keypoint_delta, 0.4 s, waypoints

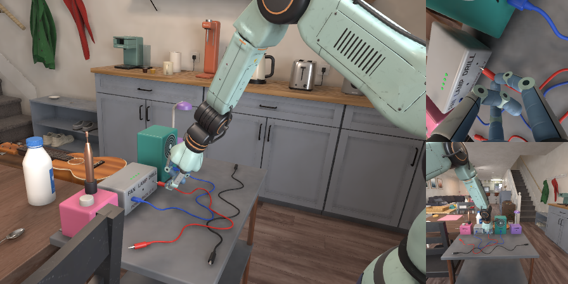R -100 425 811, -45 87 18, 82 49 -31, 12, tips 0 28 102, 7 0 144, -7 1 143. Base. Camera 471, 2 34 94, 100 -6 0

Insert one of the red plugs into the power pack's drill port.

R492501503504502499496497502t500500500i486499492m512500494 B500500500
